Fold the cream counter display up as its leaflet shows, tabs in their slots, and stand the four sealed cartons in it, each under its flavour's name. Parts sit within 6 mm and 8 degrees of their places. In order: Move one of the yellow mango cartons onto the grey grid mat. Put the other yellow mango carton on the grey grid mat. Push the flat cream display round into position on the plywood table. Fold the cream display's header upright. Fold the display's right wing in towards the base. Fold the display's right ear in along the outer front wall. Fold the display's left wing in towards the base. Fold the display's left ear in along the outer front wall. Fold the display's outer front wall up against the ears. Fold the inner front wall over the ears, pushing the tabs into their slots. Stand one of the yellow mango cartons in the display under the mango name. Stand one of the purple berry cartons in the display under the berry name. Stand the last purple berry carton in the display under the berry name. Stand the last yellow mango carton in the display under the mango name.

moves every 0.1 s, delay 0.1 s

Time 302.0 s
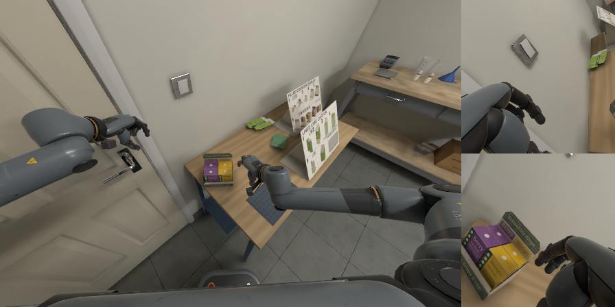C548 R515642345490597522460476588083t516497624i528597625m506596624r483597621e610576279 L420591347505597524481524405024t517481624i526426625m506456575r487459567e370550232

hold
hold
hold
hold
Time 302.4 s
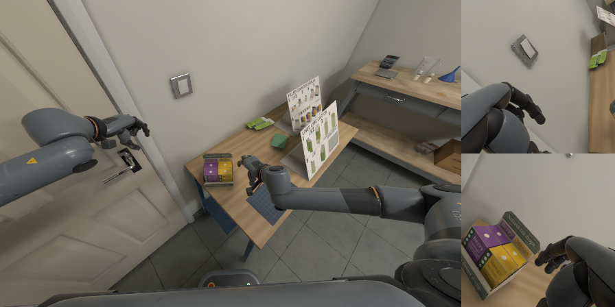C548 R515643345490597522460476588083t516497624i528597625m506596624r483597621e610576279 L420591347505597524481524405024t517481624i526426625m506456575r487459567e369550232

hold
hold
